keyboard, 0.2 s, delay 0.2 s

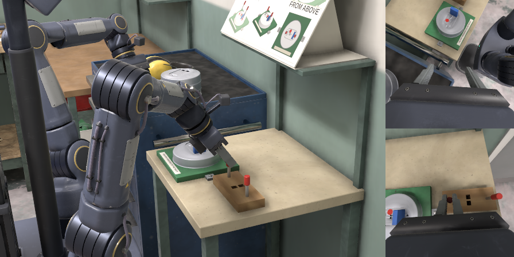R 68 613 1276, 54 82 19, 34 0 -94, 13. L -175 535 1574, 34 87 -36, -72 0 -69, 80. Base. Camera 684, -2 38 93, 100 4 0

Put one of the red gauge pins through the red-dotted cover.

R> r15 w1 x13
